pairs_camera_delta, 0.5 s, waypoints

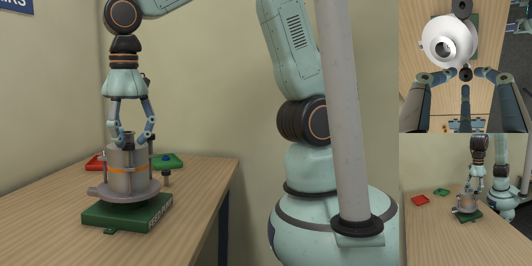R -157 12 672, 0 98 20, 68 15 -72, 37, tips 0 -27 146, 23 14 147, -23 13 146. Base. Camera 356, 0 -98 -20

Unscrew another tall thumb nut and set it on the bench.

position x=+0 y=+0 z=+0 rotation rx=-0.2 ry=+66.6 rz=+13.9 grip=+1 thumb thumb_x=+0 thumb_y=+0 thumb_z=+0 index index_x=+0 index_y=+0 index_z=+0 middle middle_x=+0 middle_y=+0 middle_z=+0 | base forward=+0 left=+0 turn_left=+0.0
